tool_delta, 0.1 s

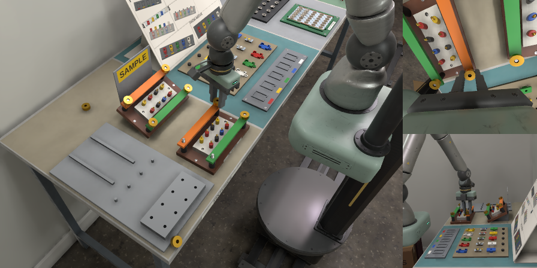R 58 685 701, 0 100 0, -68 0 73, 24. Base. Camera 755, 1 77 64, 100 -2 0

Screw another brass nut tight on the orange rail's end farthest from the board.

R501501500500500559493 B500500500
